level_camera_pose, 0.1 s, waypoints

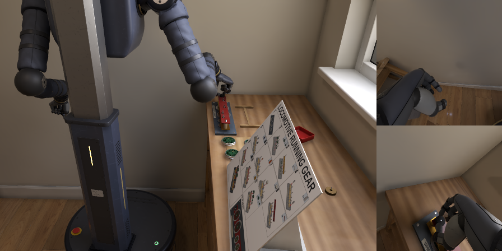R 166 605 1382, 0 100 1, 87 -1 50, 9, tips 14 30 107, 17 63 109, 7 44 64, -10 41 57, -21 40 52. L -591 712 1341, 0 100 0, 59 -1 -81, 10, tips 15 -29 124, 15 -64 126, 6 -44 74, -10 -40 66, -22 -39 59. Base. Camera 1418, 0 49 87, 100 -1 0
R541651596500600501587499550009t500500500i500500500m500500500r500500500l500500500 L352678585500600500559499419010t500500500i500500500m500500500r500500500l500500500 B500500500

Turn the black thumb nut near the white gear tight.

R542652594500600500597500523000t506518490i504482489m500501498 L352678585500600500558500419010i500500499m500500498 B500500499
